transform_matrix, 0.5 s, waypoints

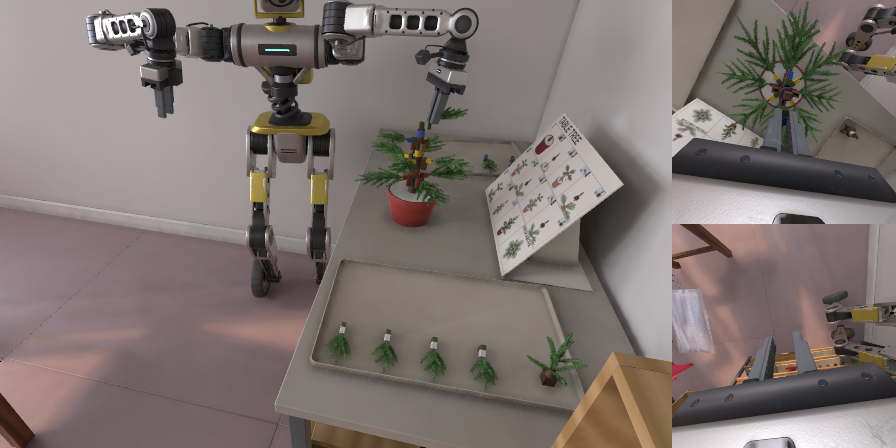R 396 -252 1050, -2 -16 -99, -99 11 0, 25. L 433 437 1064, 4 -16 -99, -97 -25 0, 8. Base. Camera 1374 242 1376, -83 -4 -56, -5 100 1
right matrix: -0.113 -0.993 -0.019 0.396 -0.980 0.115 -0.162 -0.252 0.163 0.001 -0.987 1.050; gripper: 0.025
left matrix: 0.243 -0.969 0.039 0.433 -0.955 -0.246 -0.165 0.437 0.169 0.003 -0.986 1.064; gripper: 0.008
base: 0.000 0.000 0.000

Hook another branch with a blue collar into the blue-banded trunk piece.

right matrix: -0.113 -0.993 -0.020 0.396 -0.980 0.115 -0.159 -0.252 0.161 0.001 -0.987 1.050
left matrix: 0.247 -0.968 0.045 0.434 -0.953 -0.251 -0.167 0.436 0.172 -0.002 -0.985 1.048; gripper: 0.000
